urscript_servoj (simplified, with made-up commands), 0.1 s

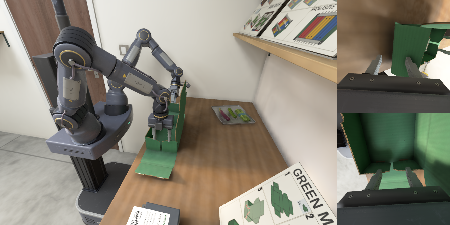R joints -5 33 14 105 -35 53 -50, 441 -120 912, 1 0 -100, 100 0 1, 60. L joints 27 29 10 104 15 55 -28, 431 218 912, 0 -61 -79, -1 -79 61, 60. Torso joints 500. Base. Camera 593 -679 1381, -18 85 -50, 98 21 0
right: servoj([-0.0797, 0.5835, 0.2470, 1.8394, -0.6045, 0.9251, -0.8659])
right: rq_move(117)
left: servoj([0.4643, 0.4997, 0.1684, 1.8081, 0.2570, 0.9553, -0.4812])
left: rq_move(116)
set_torso([0.500])
set_base([0.000, 0.000, 0.0000])

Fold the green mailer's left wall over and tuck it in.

right: servoj([-0.0776, 0.5948, 0.2413, 1.8486, -0.6104, 0.9101, -0.8610])
right: rq_move(115)
left: servoj([0.4089, 0.4947, 0.2038, 1.8488, 0.3041, 0.9021, -0.4295])
set_base([0.000, 0.000, 0.0001])
